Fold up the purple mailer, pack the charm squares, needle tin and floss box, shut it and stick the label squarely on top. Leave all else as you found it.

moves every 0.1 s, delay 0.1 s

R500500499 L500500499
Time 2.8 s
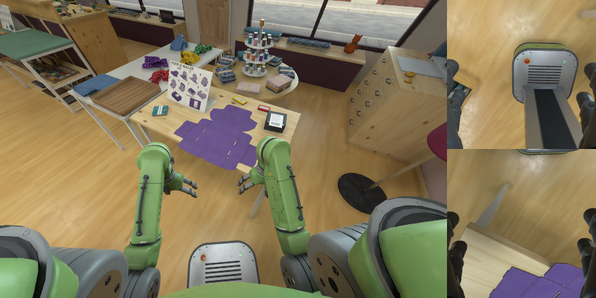C552 R535647311500600500400500493126t518426647i518574647m482574647r482426647e548612241 L452647305500600500600500507126t518574647i518426647m482426647r482574647e449611233

B501503498
B502509491
B505519482
B508529473
B511539465
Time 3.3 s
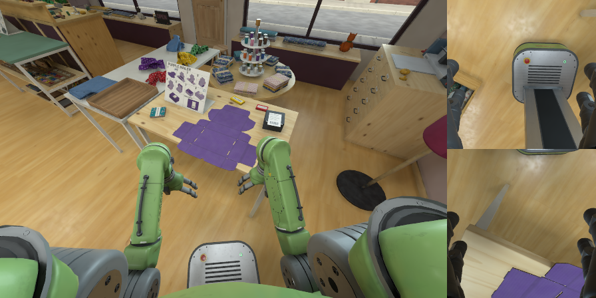C552 R534647311499600500400499493126t518426647i518574647m482574647r482426647e548612241 L451646305499600500600501507126t518574647i518426647m482426647r482574647e449611232

R496499501 B513547458
B515554451
B517559446
B519563441
B520566439
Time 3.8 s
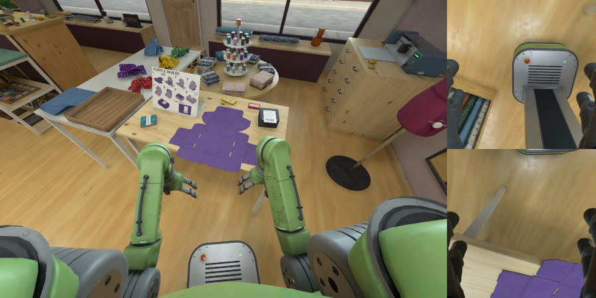C552 R535647311500600500400500493126t518426647i518574647m482574647r482426647e551612242 L452646305500600500600500507126t518574647i518426647m482426647r482574647e452611232

L499500501 B521567438
B521568438
B520566439
B518563442
B517558446
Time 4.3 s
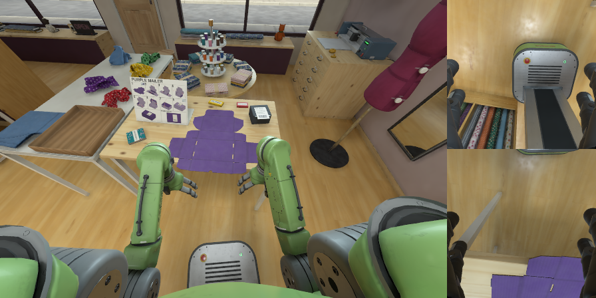C552 R535647311500600500400500493126t518426647i518574647m482574647r482426647e552612241 L452647305500600500600500507126t518574647i518426647m482426647r482574647e453611231

B515552452
B513545459
B510537466
B508528474
B505518483
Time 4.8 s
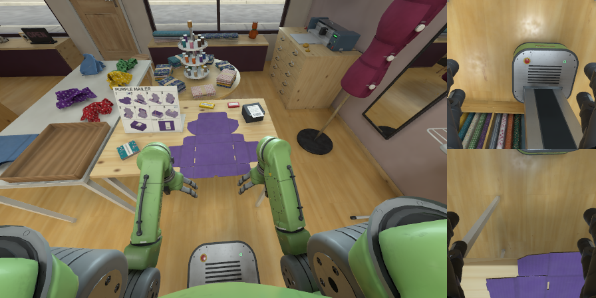C552 R536647311500600500400500493126t518426647i518574647m482574647r482426647e551612241 L452647305500600500600500507126t518574647i518426647m482426647r482574647e452611232

hold
hold
hold
Lt500501499i500499499m500499499r500501499 B500501500
Lt500508496i500492496m500492496r500508496
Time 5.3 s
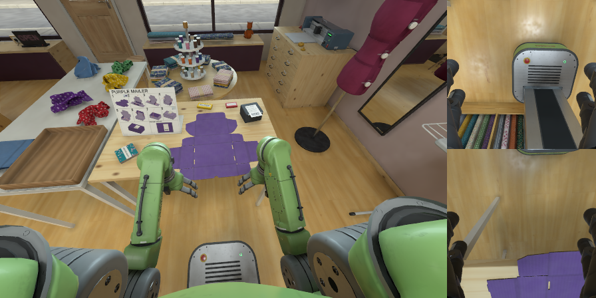C552 R535647311500600500400500493126t518426647i518574647m482574647r482426647e548612241 L452646305500600500600500507126t518574647i518426647m482426647r482574647e448611233

Lt500518489i500482490m500482490r500518490
Lt500523484i500476485m500476485r500524485
Lt500520485i500479486m500479486r500521486
Lt500511490i500487490m500487490r500513490
Lt500504496
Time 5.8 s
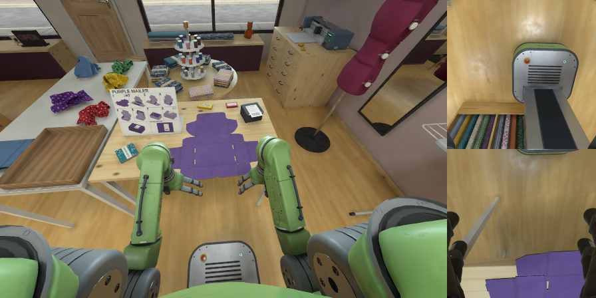C552 R535647311500600500400500493126t518426647i518574647m482574647r482426647e549612241 L452647305500600500600500507126t518600629i518401632m482401632r482599632e449611233

Lt500500499
hold
Rt500499499i500502499m500502499r500498499
Rt500492496i500508496m500508496r500492496
Rt500482489i500518490m500518490r500482490
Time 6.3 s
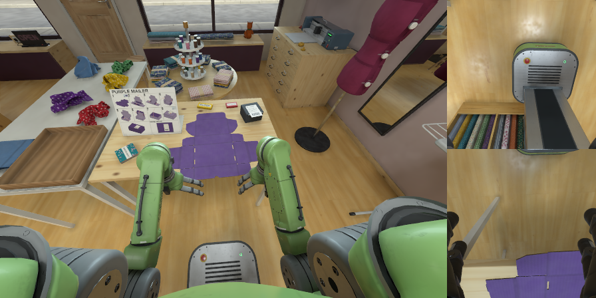C552 R535647311500600500400500493126t518425646i518575646m482575646r482425646e549612241 L452647305500600500600500507126t518601627i518398629m482398629r482602629e449611233

Rt500477484i500524485m500524485r500476485
Rt500480484i500521485m500521485r500479485
Rt500490490i500513490m500513490r500487490
Rt500496496
hold
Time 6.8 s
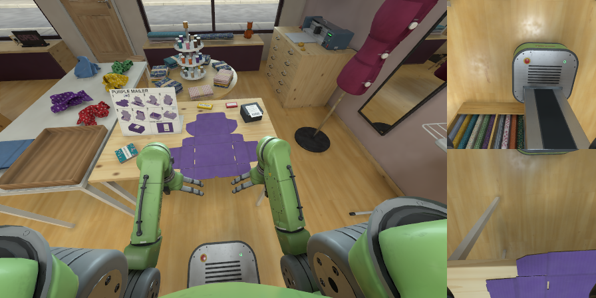C552 R535647311500600500400500493126t518400628i518601629m482601629r482399629e548612241 L452647305500600500600500507126t518601627i518398629m482398629r482602629e449611233

hold
R500499510501493501500 L500500499500522500500
R500499520502485502500 L500500499500545500500
R500500525502481503500 L500500500500556500500
R501500525503481503500e497505522 L500499500500556500500
R501499525503482503500 L500500500500556500500
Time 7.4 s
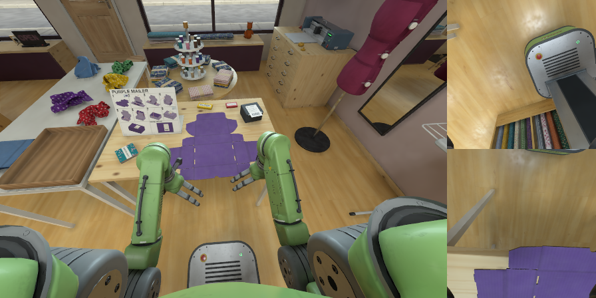C552 R535647318497600501403498476126t518399627i518602629m482602629r482398629e548612246 L452647305500600500591500458126t518601627i518398629m482398629r482602629e449612233

R501499525503482502500 L500500499500556500500
R500499525503482502500 L500499499500556500500
R500499524503481503500 L500499499500556500500
R500499524503481503500 L500500500500556500500
R501499525504482503500 L500500499500556500500
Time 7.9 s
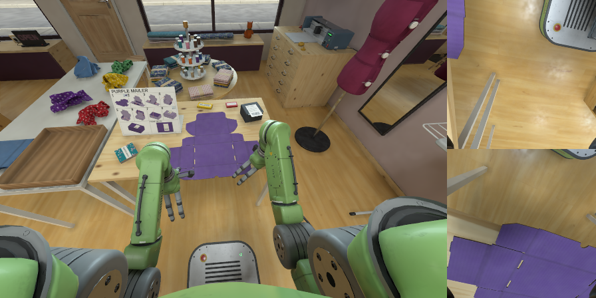C552 R535646331492600503416495446126t518399627i518602629m482602629r482398629e547612258 L452646305500600500514500401126t518601627i518398629m482398629r482602629e449611233

R501499525504482503500 L500500499500556500500
R500499525503482503500 L500499499500556500500
R500499524503482502500 L500499499500556500500
R500499524503482502500 L500499499500556500500
R501499524503482503500 L500500499500556500500
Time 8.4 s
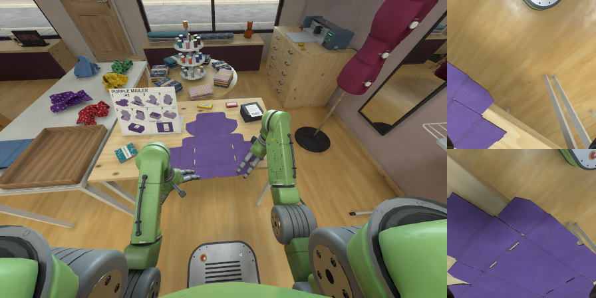C552 R535646345485599503441494419126t518399627i518602629m482602629r482398629e547609272 L452646305500600500418500443126t518601627i518398629m482398629r482602629e449611233

R501500525503482503500 L500500499500556500500
R501500525504482503500 L500500499500556500500
R500500525504482503500 L500499499500556500500
R500501524503482503500 L500500499500556500500
R500501525503482502500e502488524 L499500502500553500500
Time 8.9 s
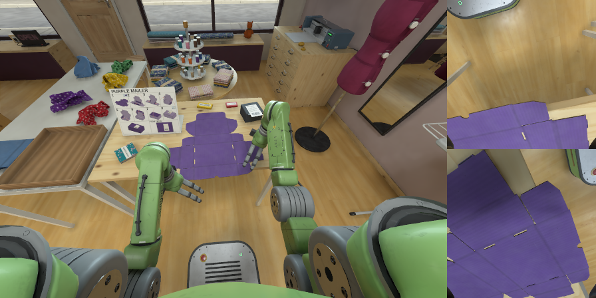C552 R535646359479598501471495404126t518399627i518602629m482602629r482398629e548605285 L452646305500600500408500539126t518601627i518398629m482398629r482602629e449611233

R500502525504482502500 L496500518502540498500
R500503525504482503500 L493499536503525496500
R501504525503482503500 L491500546503516495500
R501503524503483502500 L490499548503514495500
R500502515502489501500 L490498548504514495500e494499544
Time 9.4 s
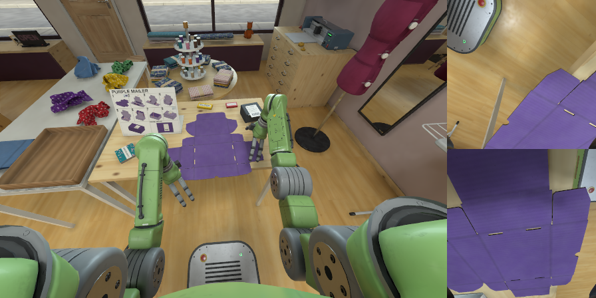C552 R535648371475597498501498400126t518399627i518602629m482602629r482398629e549601296 L450647317505600501442502581126t518601627i518398629m482398629r482602629e449613245

L490498547504515494500e492495544
R500499498 L490498546504515494500e491492544
L490498546504515494500e490489543
L490500547505514495500e489487543
Re500504502 L490502548505514495500e489488542
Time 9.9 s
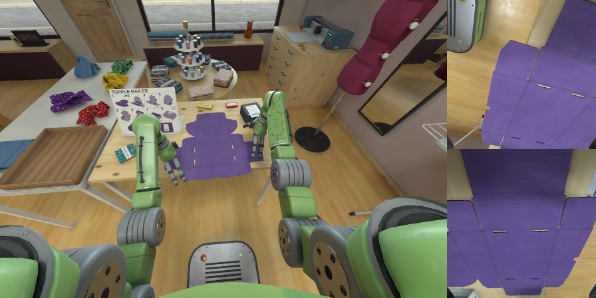C552 R535649374474597497511500401126t518399627i518602629m482602629r482398629e549599299 L445647341516599502466504594126t518601627i518398629m482398629r482602629e445609268

L491504548505514495500
L491504545505513495500
L494501529504508497500
hold
L501499499502500500500
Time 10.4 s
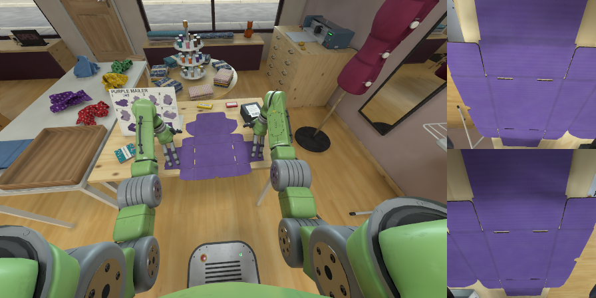C553 R535649374474597497511500401126t518399627i518602629m482602629r482398629e549599298 L441648363526597502489501599126t518601627i518398629m482398629r482602629e439603287

hold
hold
hold
hold
hold
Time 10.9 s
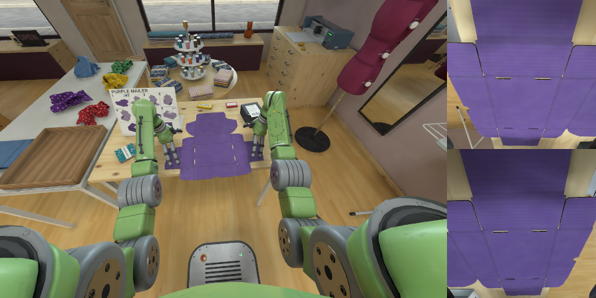C552 R535649374474597497511500401126t518399627i518602629m482602629r482398629e549599299 L441648364526597503489500599126t518601627i518398629m482398629r482602629e439604287

R501499498 L501499499
hold
hold
hold
L500500499
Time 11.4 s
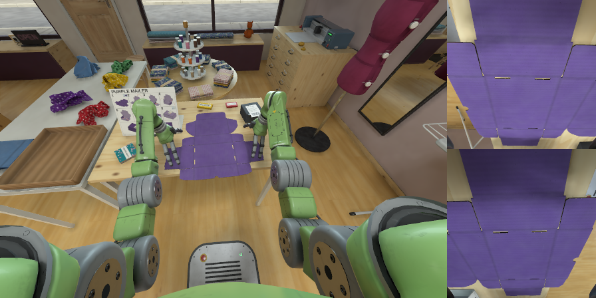C552 R535649374474597497511500401126t518399627i518602629m482602629r482398629e549600299 L441648364526597503489500599126t518601627i518398629m482398629r482602629e439604287

R500504499e500505502 L500505499e500506502
R500512499e500513502 L500513498e500514502
R500521499e500521501 L500520498e500522502
R500524499e500524501 L500523499e500524502
R500522499e500523501 L500522500e500523503
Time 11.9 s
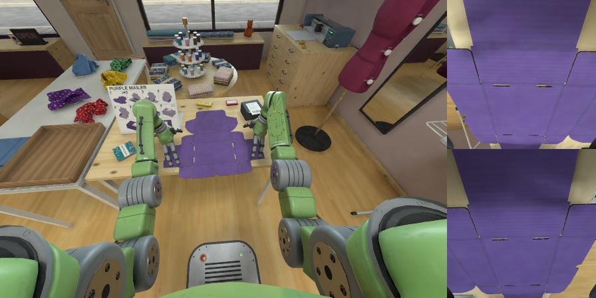C552 R535649374474597497511500401126t518399627i518602629m482602629r482398629e549600299 L441649364526597503489500599126t518601627i518398629m482398629r482602629e439605287

R500516499e500517501 L500517499e500517503
R500507499 Le500509502
L500501498
hold
hold
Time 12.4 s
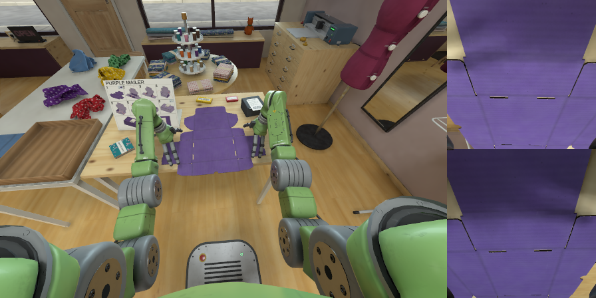C552 R535648374474597497511500401126t518399627i518602629m482602629r482398629e549599299 L441648364526597503489500599126t518601627i518398629m482398629r482602629e439604287

hold
R497516501 L497516501498500500500
R495530502499500500500 L495531502
R496531500 L496531500498500500500
R499518498 L498519497
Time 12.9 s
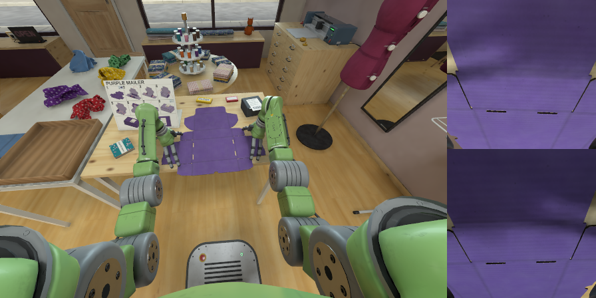C552 R534656375474597496511498401126t518399627i518602629m482602629r482398629e549602300 L440656364526597501489502599126t518601627i518398629m482398629r482602629e439607289

R501508493500500500500 L500507493
R502501490 L502502489
R502501487 L502501487
R501501486 L502501487499500499500
R501500483499500504500t500501501 L502501484500500495500
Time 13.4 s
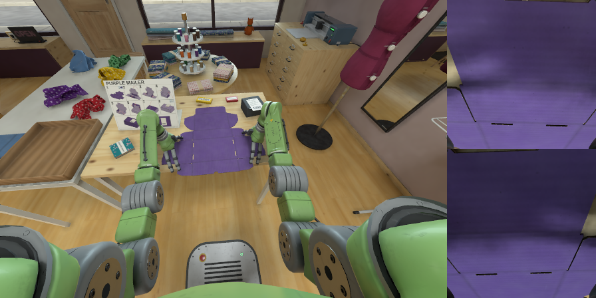C552 R534659370474597496511499401126t518398627i518602629m482602629r482398629e549606296 L440659360526597502489501599126t518601627i518398629m482398629r482602629e439611284

R502499479499500508500 L501500481500501492500
R503499476498501510500 L501499478500501490500
R503499475498501510500t500502501 L501499478499501490500
R503499476498501510500 L501499478499500490500
R503499477498501510500 L501499479500500489500
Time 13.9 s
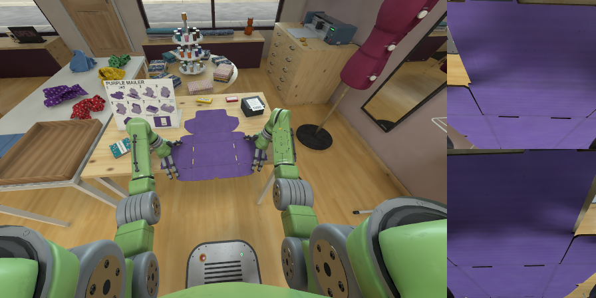C552 R535659361461592496510500400126t518399627i518602629m482602629r482398629e552610288 L441658352538592503490501600126t518601627i518398629m482398629r482602629e438613277

R502499477498501510500 L501499479500501489500
R502499478498500510500 L501499480500501490500
R502500485 L501500486
R501500493498500503500t501501501 L501501494499500497500
Lt501499501
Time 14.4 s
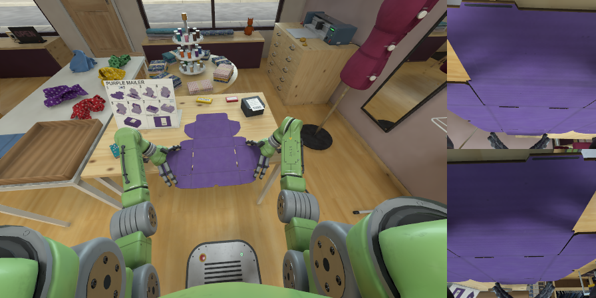C552 R536658352449586495509500400126t518399627i518602629m482602629r482398629e554613280 L442658344551586504491501600126t518601627i518398629m482398629r482602629e437614270

hold
R499501500
R497503504502500500500 L502502504501501500500
R495504508504500500500 L503504509504500500500
R494505511505501500500 L503505512505500500500
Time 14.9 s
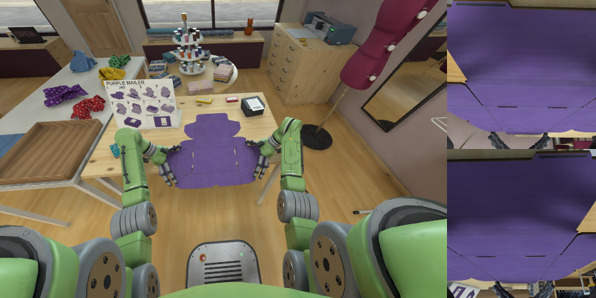C552 R535658353449586497509502400126t519399627i518602629m482602629r482398629e554614280 L442658345551586505491499600126t519601627i518398629m482398629r482602629e437614270

R494504511505501501500 L503505512505500500500
R494502507503503501500t501501500 L505503508503498500500t501499500
R494501503501505500500 L506501503501495500500
R494500500500506500500e497509497 L506500500499494500500e502501497
R494500499499505500500 L506501500499494500500
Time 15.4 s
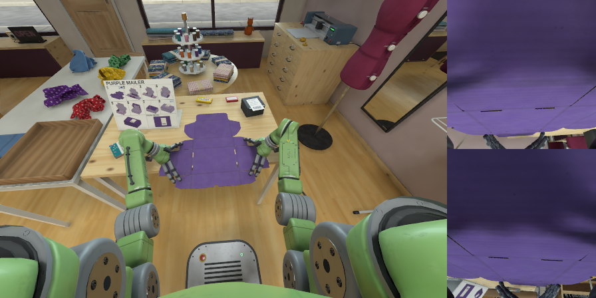C552 R532660357449586505504508400126t519400627i518602629m482602629r482398629e553616279 L444660349550585513487492599126t519600627i518398629m482398629r482602629e438617269

R496502499500503500500 L504502500501496500500
R497503499502502501500t500499500 L503503499502498500500t500499500
R497504498503502501500t499499500 L503504499503499500500t499500500
R497504498503501500500 L504504499503499500500
R495503498502500500500 L506504499502500500500
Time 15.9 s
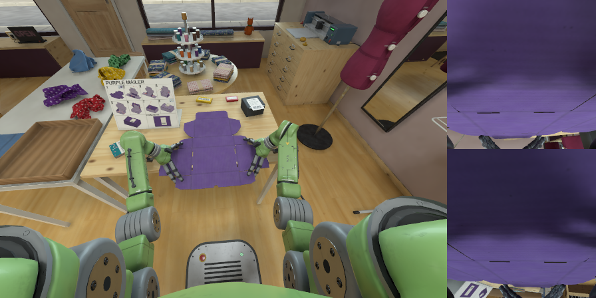C552 R531660357449585509502511401126t519399627i518603628m482603628r482398629e553621277 L445660350549585517485489598126t519600627i518398629m482398629r482602629e439618267

R494502498500498500500 L507502499500502499500t500501500
R493501497500496501500 L508501499500503499500
R492500498499497501500 L508501499499503499500
R493497498497499500500 L507498500497501500500
R494495498495500500500 L507495500495500500500
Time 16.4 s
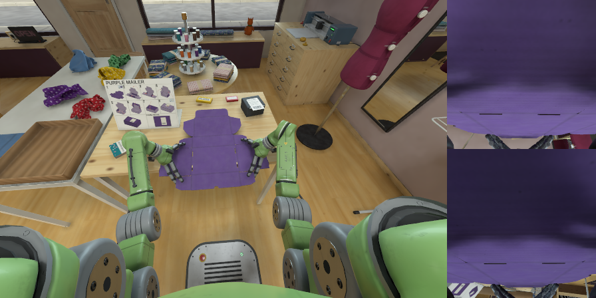C552 R529660357448585506508512401126t519399627i518603628m482603628r482398629e552622278 L446660349551585514492488599126t519602627i518398629m482398629r482602629e439618268

R494494499494500500500i500499501 L507494500494500499500m500499499
R494493499494501500500 L507494500494500499500
R494492499494501499500t498501500 L506493501494500499500t498499501
R494491499494500499500i500498502 L506492500494500500500
R492488498496499497500 L509488500495500502500t498498501
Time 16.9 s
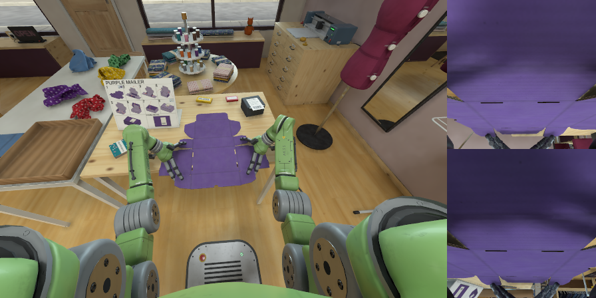C552 R528657356448586498508502400126t519399627i518604627m482602629r482398629e552618282 L448657349551586506492498600126t519602627i518398628m482398629r482602629e438614272

R489485498499500494500i500497502 L512485500497500505500t498498501
R485482497500500491500t499499500i500496503 L516481501499500508500
R482484497500500491500i500496503 L519481501499500509500
R483496498 L521484501499500509500
R484510498500500499500 L522487501500500508500
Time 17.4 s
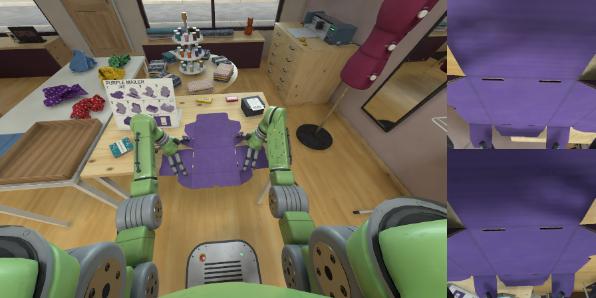C552 R522651356459591496508499400126t518399627i518601630m482602629r482398629e548614284 L455649350540592502491502600126t518600627i518398629m482398629r482602629e443608275

R483518498 L522489501500500505500
R481517497501500499500i500501500 L523490501
R486510497i500501499 L525494502
R494503498 L528498501i500499499
R499499499500500500500 L529505501500501501500t500501500
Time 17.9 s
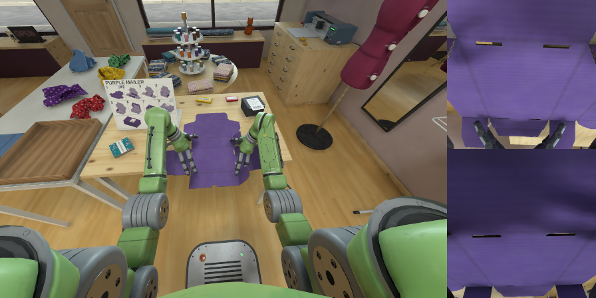C552 R515657355460591496508499400126t518399627i518601629m482602629r482398629e545618282 L465646351536593502491501600126t518600627i518398629m482398629r482602629e447606275

Rt501500500i500501499 L527511501500500502500i500498499
L521517501500500503500
Ri500503498 L515521500500500505500
L510523499500500506500t501500500
Ri500502498 L506522499500500506500i500501501
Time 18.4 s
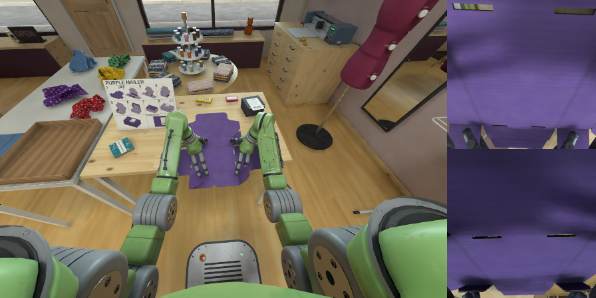C552 R515657355459591496508499400126t519399627i518602629m482602629r482398629e545618283 L476653352530595501492502600126t518602627i518396627m482398629r482602629e452610276

Ri500501499 L503514499t501499500i500502501
hold
Li500504502
Rt500501500 L500507498t500499500
L499504497i500504502
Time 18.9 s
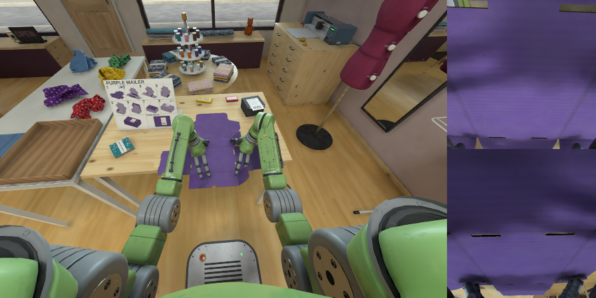C552 R515657355459591496508499400126t519399627i518603628m482602629r482398629e545618283 L477657352526597503492500600126t519602627i518396627m482398629r482602629e453612276

L493491497498501495500i500504502
L485478498499501491500t500499500i500503502
L474472498500501491500
Rt500499499e500498501 L467476497500501495500i500497498e485491502
R500499498 L463490495500501501500i500497498
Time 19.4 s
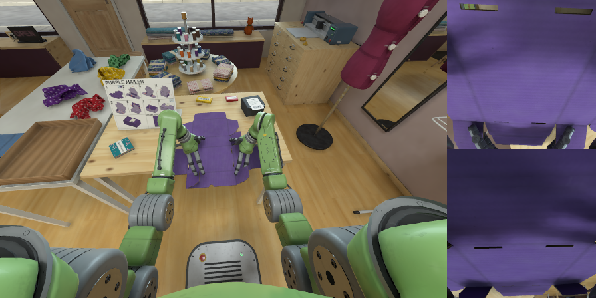C552 R515657355459591496508499400126t519400627i518603628m482602629r482398629e545618282 L470648351535594502493501600126t518600627i518401631m482398629r482602629e450609275

Ri500499500 L465505496499500507500
Rt499498499 L477520497499500509500i500498499
R502498500 L492528499499500508500t500501499
R507490500500500499500t500498498 L506525499499500507500
R512480499500500498500t500498499i500504498 L512515498500499505500t500502499
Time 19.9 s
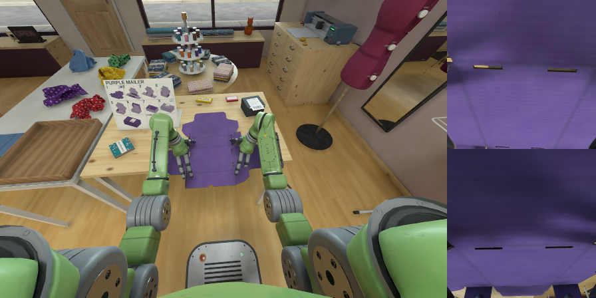C552 R515657355460591496508499400126t518399627i518599631m482602629r482398629e545617283 L458655350525597500493502600126t519600628i518397628m482398629r482602629e447611275

R506474499500500496500i500504497 L511507498501499503500
R495473498500500496500i500503498
R480479498t500499499 Li500502501
R471489497500499498500t500500499
R467500496
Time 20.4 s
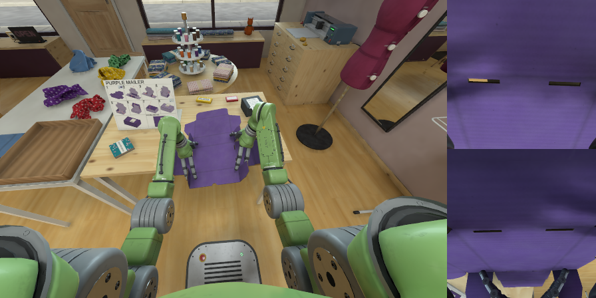C552 R513646355464593496508499400126t518398627i518604628m482602629r482398629e544611284 L461658350521598501492501600126t519601627i518397628m482398629r482602629e449614274

R467508496500500499500i500499500
R471517495500499498500 Lt499500500
R473523494500499496500t497500500 Lm500499499
R476527494499499496500t493501500i500496503 Lt496500500
R479527494499500496500t491501500i500495503m500507494r500498498 L512500501499498498500r500501499
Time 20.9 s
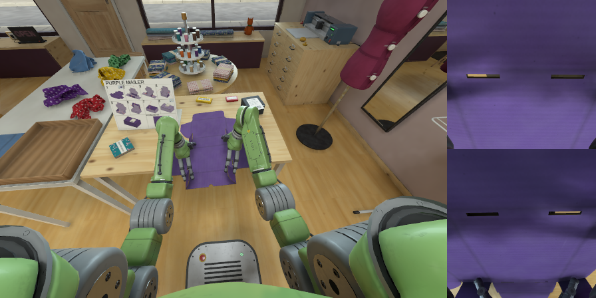C552 R503652355472596498509501400126t526398626i518606626m482596634r482400630e538614285 L458658350519598501494500600126t524601626i518398628m482399629r482602629e448614274

R483518494t489501500i500495504m500510491r500497497 Lt493500501
R486507493t488502500i500494504m500513489r500496496 Lt491499501m500497498
R491490493496500508500t487502501i500493505m500515487r500495496 Lt490499501r500502499
R497472494495500512500t486502500i500492505m500517485r500494495
R502458496496499508500t486502500i500492505m500517484e505488510 Lt489499501m500498498e503496505
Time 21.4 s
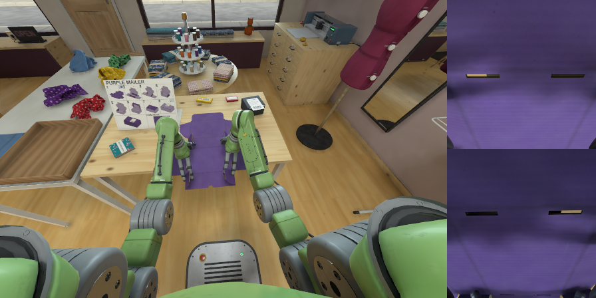C552 R503654355473596499508501400126t524398626i518605626m482595635r482399630e537616284 L458658350519598502493500600126t524601627i518397628m482397629r482603629e448614273

R505457496498499501500t487503500i500492505m500517484r500496496e501478510 Lr500501499e503497505
R502473497t489503500i500492505m500514485 Lt490498500r500500499
R498490497499498500500t491502500 Lt490498500
Rm500507491 Lt491498500r500498501
Rm500505492 Lr500498501
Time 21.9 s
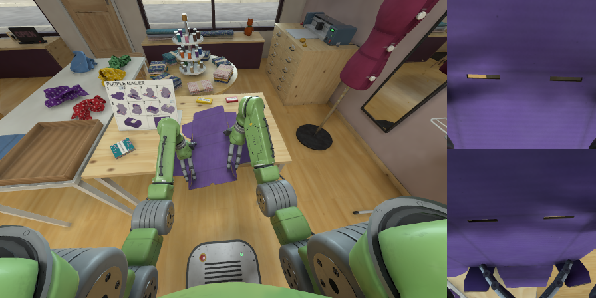C552 R506641355472596498506500400126t516400627i518601630m482606625r482397628e539610286 L460660350520598502490500599126t518601627i518398629m482397628r482604627e449616274

Rt494501500i500496502m500504493 Lm500500499
R495500497t495501500i500497502m500503493r500498498 L507500499
R495497497m500502493 L507497499m500500499
R495491497t496501500m500503492e499490501 L507491499m500498498e502489505
R495483497i500498501m500505490e499482501 L507483499i500500499m500497497e502480505
R495476497m500507488e499476501 L506474499t494499500i500499499m500496496e502473504
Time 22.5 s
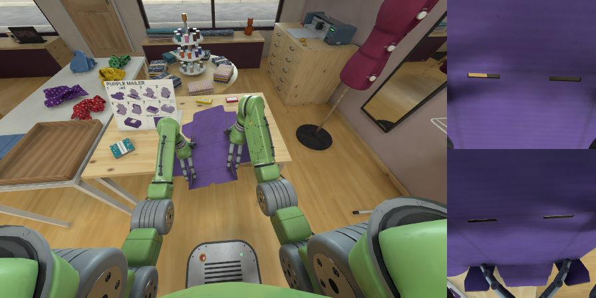C552 R506640355472596497506499400126t516400627i518600630m482605627r482397628e539609286 L460659350520598502489501599126t517600627i518399629m482400630r482602629e449615273

R496472497t497500500i500499501m500508487e499474502 L506469499m500495496e501471504
R497472498i500499500m500507487e499474503 L505468500t496500500i500497497e501471504
R497474498i500499500m500505489e499475503 L504471500t496500500i500497497m500494495r500503497e501473504
R498476499t498500500i500500499m500503491e499476502 L503473500i500496497m500499499r500504497e500474503
R498477498t499500500i500502499m500503492e499476502 L503473500t498499500r500505496e500475502
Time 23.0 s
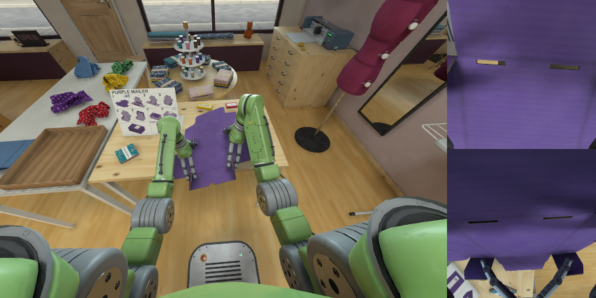C552 R506639354471596498507500400126t515399627i518599631m482610621r482397628e539608286 L461658350520598500490502599126t514601627i518401631m482397628r482599631e449614274

R499477498i500504497m500500496e500476502 L502474500i500495496m500501500e500476502
R499478498i500504497m500495503e500477502 L501474499t500499500r500504496e500477501
R500478499t500501500m500493506r500498498e500477503 L501475499t503500500i500500499m500499499r500503497e500477501
R500479499t501500500m500494505r500500499e500478502 L500478499t505501500i500501500r500501499e500478501
R501483499t503500500m500498501r500501500e500481501 L500484499i500501500e500481501
